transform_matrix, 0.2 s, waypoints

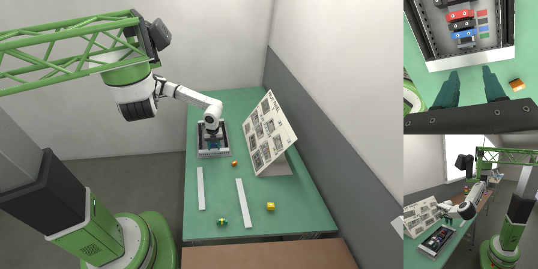R 634 88 82, 0 0 -100, 93 -37 0, 42. Base. Camera 336 -599 877, 24 69 -68, 91 -40 -9
matrix: 0.374 0.928 -0.001 0.634 0.928 -0.374 0.003 0.088 0.002 -0.002 -1.000 0.082; gripper: 0.042
base: 0.000 0.000 0.000

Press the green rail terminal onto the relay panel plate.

matrix: 0.374 0.927 -0.004 0.614 0.928 -0.374 0.003 0.034 0.001 -0.005 -1.000 0.083
